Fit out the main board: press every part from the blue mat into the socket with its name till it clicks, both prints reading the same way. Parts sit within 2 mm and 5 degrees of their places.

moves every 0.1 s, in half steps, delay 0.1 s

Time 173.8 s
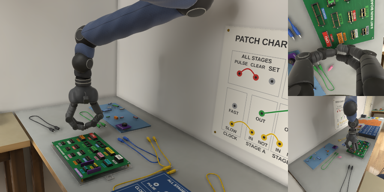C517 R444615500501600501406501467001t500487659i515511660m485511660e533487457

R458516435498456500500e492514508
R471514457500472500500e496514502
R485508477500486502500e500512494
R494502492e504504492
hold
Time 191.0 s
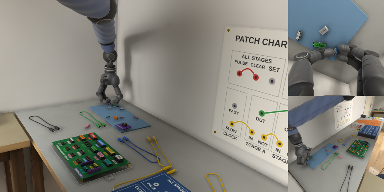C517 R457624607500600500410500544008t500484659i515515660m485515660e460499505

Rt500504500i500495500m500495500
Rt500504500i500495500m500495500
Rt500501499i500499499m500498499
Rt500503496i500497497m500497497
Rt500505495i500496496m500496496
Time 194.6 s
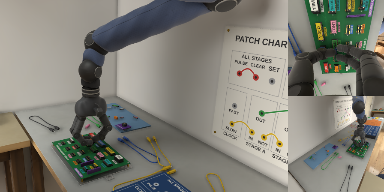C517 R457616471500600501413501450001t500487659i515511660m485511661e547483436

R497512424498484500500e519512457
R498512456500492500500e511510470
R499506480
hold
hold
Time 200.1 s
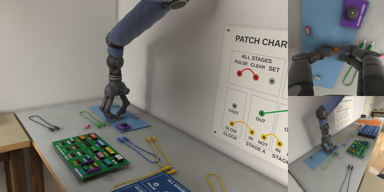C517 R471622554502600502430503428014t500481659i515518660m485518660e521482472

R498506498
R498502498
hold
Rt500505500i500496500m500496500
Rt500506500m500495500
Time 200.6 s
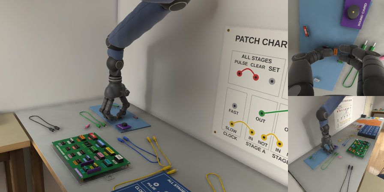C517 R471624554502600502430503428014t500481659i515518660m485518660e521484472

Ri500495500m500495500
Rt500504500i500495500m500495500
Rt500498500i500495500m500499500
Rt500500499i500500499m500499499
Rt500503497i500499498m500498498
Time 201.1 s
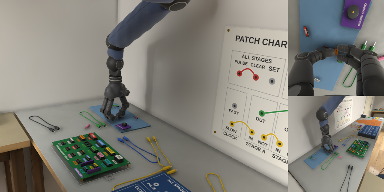C517 R471623554502600502430503428005t500485659i515512660m485513661e521483472

Ri500500499
Rt500503498m500499499
Rm500498499
hold
Ri500498499
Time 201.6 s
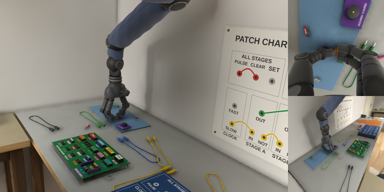C517 R471624554502600502430503428005t500486658i515513660m485513660e521484472

hold
Rt500503499m500497499
R498488500t500505498i500497498m500496498
R498476496i500496498
R495472480500502498500
R489474458m500496498
R483476425500502500500m500495498
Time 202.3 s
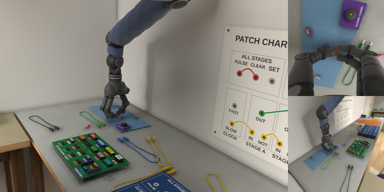C517 R471620552503600502430504429004t500486658i515513659m485512660e522482471

R476476397500504502500t500505497e544488453
R474478381498506502500t500506497i500496498
R472480375498506502500
R470486373498506502500
R470488375e536502449
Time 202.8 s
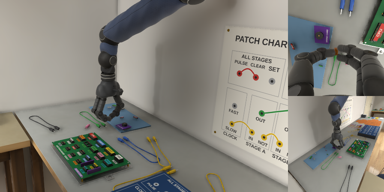C517 R466615526503600503427504432003t500486658i515513659m485512660e534479458

R472492375496504502500e532500453
R472494375496506502500e530504453
R472498375496506502500e528512453
R472502373498506502500e524516453
R472506373e524520453
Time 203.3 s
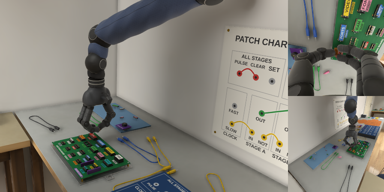C517 R459613492502600502424502435003t500487658i515513659m485512660e543480445

R472506375498504502500e517522457
R472510379496506502500e517524461
R474514389e515526465
R479516415498504500500e509526474
R486516443e509520480
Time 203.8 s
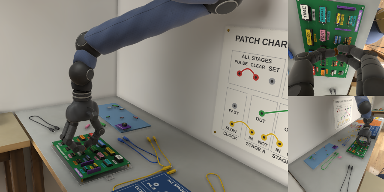C517 R452616460500600501421501439003t500487658i515513659m485512660e547486435

R493510472
hold
R498496498
hold
hold
R498500500
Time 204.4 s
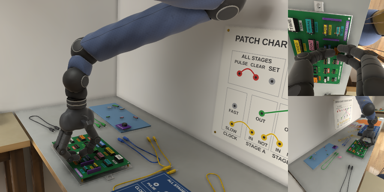C517 R451618452501600500420501440003t500487658i515513659m485512660e548489434

R498504500500502500500
R498506500
R498506498
hold
R496502498t500504498i500496499m500496498
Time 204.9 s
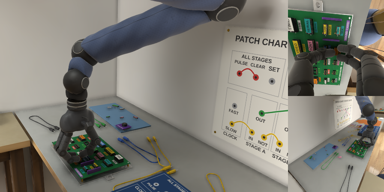C517 R451620452500600500420501440003t500487658i515513659m485512660e548489433

Rt500501499i500499499m500499499
Rt500499500i500501500m500501500
Rt500498500i500503500m500502500
Rt500497500i500504500m500504500
Rt500496500i500504500
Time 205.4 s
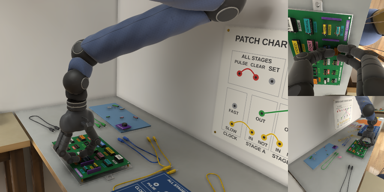C517 R451620452500600500420500440006t500485658i515513659m485513659e548490433

Rm500503500
Ri500501501m500502501
R498496498t500499501i500501501
R498486498
R498476500
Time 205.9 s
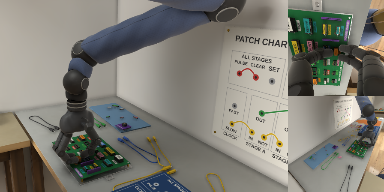C517 R451620452500600500420500440013t500481658i515517660m485517660e547490434

R498480500
hold
hold
hold
R496498498t500506500i500495500m500495500
R494498498
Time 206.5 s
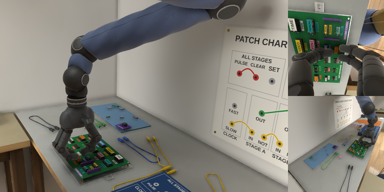C517 R451617452500600500420500440014t500481659i515517660m485517660e548488433

R494498498m500495500
Rt500504500i500495500m500495500
R498502498t500503500i500495500m500495500
R498506498t500504500i500495500m500495500
R498510500t500500499i500499500m500499500
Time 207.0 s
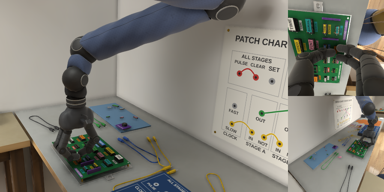C517 R450618452500600500420501440000t500488659i515510660m485509660e548489434

R496514500t500501499i500499499m500498499
R498520498t500503498i500498499m500497499
R498526498t500505498i500496499m500496499
R498530498
R498532498i500498501
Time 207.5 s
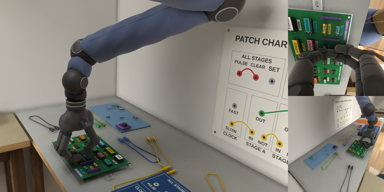C517 R450620452501600501420501440000t500491655i515506656m485505657e547490434

R498532498t500504501
R498530498
R498520496
R498510496e504502494
R496498496e504496496
R496490496500500500500e504492494
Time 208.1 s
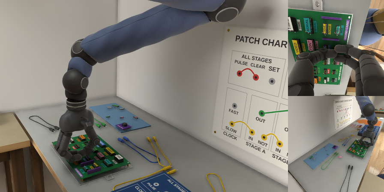C517 R450620452500600501420501440000t500491655i515506656m485505656e548490433

R496486496t500500501i500502501m500502501
R496482498t500493501i500507501m500508501
Rt500489502i500511502m500511502
Rm500510502
Rm500506501
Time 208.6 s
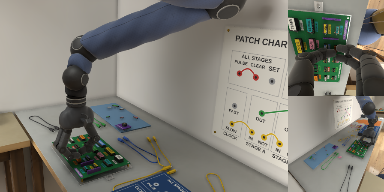C517 R450617452500600501420500440002t500487657i515511659m485511659e548488434

R498498498
R498496502
R497492516500496500500
R499486538500490500500
R502484570500482500500
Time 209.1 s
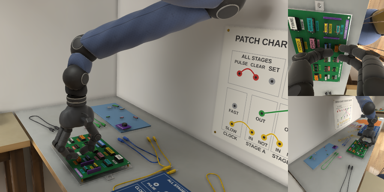C517 R450616454500600501421500439013t500481658i515517660m485517660e548487434

R505486598500476500500e487474532
R504486614500474500500e481474541
R506488618500472500500e477478543
R506490620500470500500e477482543
R506492620502470500500e475486543
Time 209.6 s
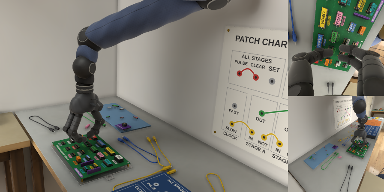C517 R452613480500600500435500424013t500481658i515517660m485517660e543482444

R506494618502472498500e472486547
R506496618502472498500e468490549
R506498620502472500500e462494551
R506500620502472500500e460496551
R506500620502472500500e456492555
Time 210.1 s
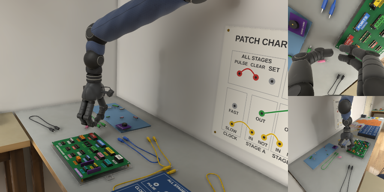C517 R454613513500600499459499409013t500481658i515517660m485517660e533478459

R506502618502470498500
R506504618504470498500
R506504620504472500500
R506506618502472500500
R506508618502472498500e428500562
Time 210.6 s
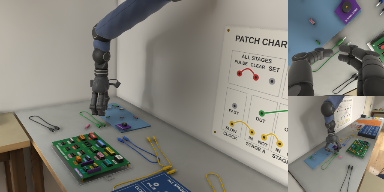C517 R456614546499600499485499401013t500481658i515517660m485517660e520477474

R506510620504472498500
R506512618504472498500
R506514612502472498500
R506516606502474498500
R503516580502480498500
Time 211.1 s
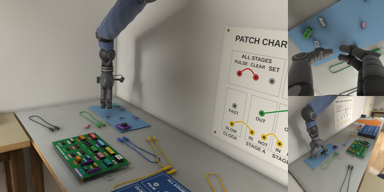C517 R458618578499600499512499401013t500481658i515517660m485517660e498479491

R502516550504486498500
R501508524
hold
hold
R498498496
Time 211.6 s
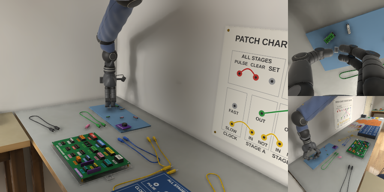C517 R459621591500600500523500403013t500481658i515517660m485517660e485482498

hold
hold
hold
R498498496
hold
hold
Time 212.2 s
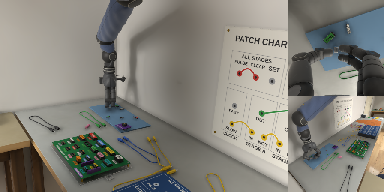C517 R458622591500600500522500403013t500481658i515517660m485517660e486483497

hold
R498502498
R498506498
R498510498
R498510498
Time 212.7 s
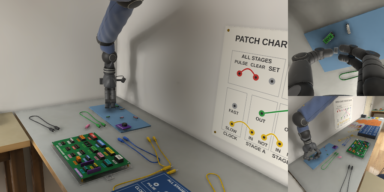C517 R459623591500600500522500403013t500481658i515517660m485517660e485483498

hold
R498500498
Rt500505500i500496500m500496500
Rt500506500i500495500m500495500
Ri500495500m500495500
